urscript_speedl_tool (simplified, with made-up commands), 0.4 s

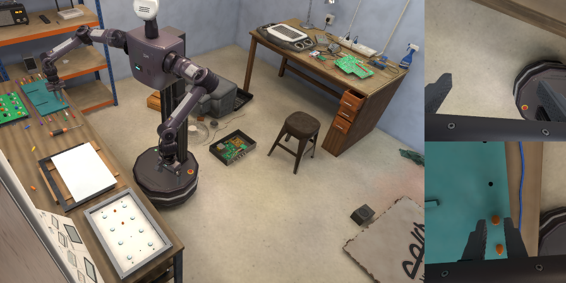R -957 1262 1680, 0 100 0, 77 0 63, 22. L -129 1172 956, 0 100 0, -81 0 59, 110. Base. Camera 2069, 5 69 72, 100 -7 0

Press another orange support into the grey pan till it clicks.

right: speedl(in_tool([-0.001, 0.000, 0.036, -0.01, -0.01, 0.00]), a=5)
right: rq_move(205)
left: speedl(in_tool([0.000, 0.000, 0.000, 0.00, 0.00, 0.00]), a=5)
left: rq_move(0)
set_base([0.000, 0.000, 0.000])
